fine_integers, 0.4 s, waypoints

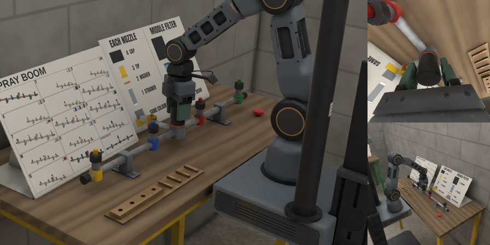R 414 35 105, -1 0 -100, -91 42 1, 51. Base. Camera -530 1365 798, 52 -75 -41, -81 -59 5
41360,3495,10520,16800,-26436,-22,5074,0,0,0

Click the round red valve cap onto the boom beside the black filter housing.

41224,2716,14632,17133,-26203,-30,5374,1,0,5
